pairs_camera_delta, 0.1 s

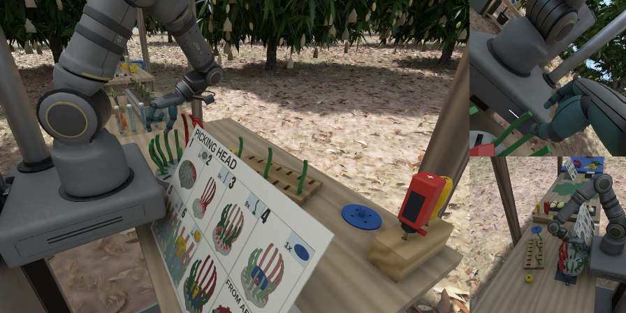R -213 -75 707, -30 90 31, -84 -10 -53, 19, tips 13 17 104, 12 61 105, 5 37 57. Base. Camera 479, 0 -89 -46

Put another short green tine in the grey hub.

position x=+41 y=-42 z=+8 rotation rx=+0.0 ry=+12.0 rz=+6.2 grip=-4 thumb thumb_x=+0 thumb_y=+3 thumb_z=+0 index index_x=+0 index_y=-2 index_z=+1 middle middle_x=+0 middle_y=+0 middle_z=+4 | base forward=+0 left=+0 turn_left=+0.0
